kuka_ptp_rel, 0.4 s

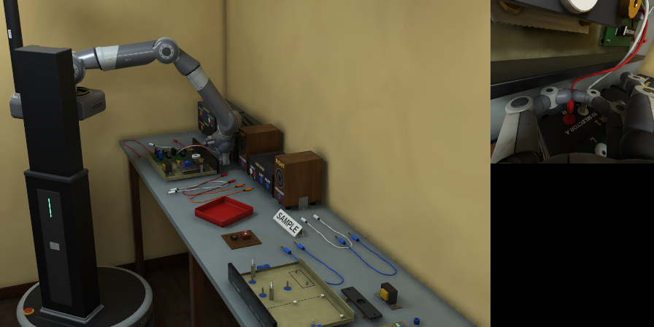R joints 59 75 -5 70 35 66 -162, 487 -459 841, 46 38 -80, 55 58 59, 0, tips 0 -13 158, 30 94 176, 0 8 160, -30 99 175. Torso joints 920. Base. Camera -2004 -1590 1860, 87 35 -36, 37 -93 0

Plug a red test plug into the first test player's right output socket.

PTP_REL {A1 0.02, A2 0.39, A3 0.00, A4 -0.53, A5 -0.09, A6 0.11, A7 0.10}
